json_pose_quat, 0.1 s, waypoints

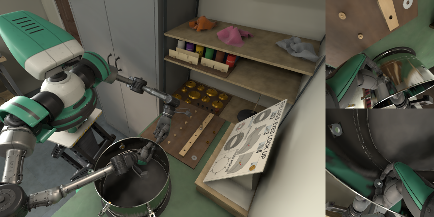R 460 -16 115, 23 97 1, 1 1 -100, 12, tips 17 28 107, 18 65 107, 6 44 67, -10 42 60, -21 40 54. L 471 19 115, -15 -99 -4, 0 -4 100, 0, tips 16 -39 124, 16 -53 126, 6 -45 62, -10 -43 56, -22 -42 51. Base. Camera 671 -479 833, -24 69 -68, 94 33 0
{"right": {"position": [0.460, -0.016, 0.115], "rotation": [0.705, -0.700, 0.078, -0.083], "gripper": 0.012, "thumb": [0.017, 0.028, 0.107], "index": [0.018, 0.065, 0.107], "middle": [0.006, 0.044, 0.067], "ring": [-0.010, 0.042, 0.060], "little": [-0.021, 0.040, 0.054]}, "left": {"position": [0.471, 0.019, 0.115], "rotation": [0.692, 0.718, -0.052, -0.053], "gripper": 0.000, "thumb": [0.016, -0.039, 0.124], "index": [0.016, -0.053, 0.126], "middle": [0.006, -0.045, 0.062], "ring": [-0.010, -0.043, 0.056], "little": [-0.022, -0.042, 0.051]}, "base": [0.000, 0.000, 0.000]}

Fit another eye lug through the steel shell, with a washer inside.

{"right": {"position": [0.459, -0.015, 0.116], "rotation": [0.705, -0.700, 0.077, -0.083], "thumb": [0.016, 0.028, 0.107], "index": [0.018, 0.066, 0.108], "middle": [0.006, 0.044, 0.066], "ring": [-0.010, 0.042, 0.059], "little": [-0.021, 0.040, 0.055]}, "left": {"position": [0.471, 0.020, 0.114], "rotation": [0.692, 0.717, -0.053, -0.054], "thumb": [0.016, -0.038, 0.124], "index": [0.016, -0.054, 0.126], "middle": [0.006, -0.044, 0.063], "ring": [-0.010, -0.042, 0.056], "little": [-0.021, -0.041, 0.051]}, "base": [0.001, -0.001, 0.000]}
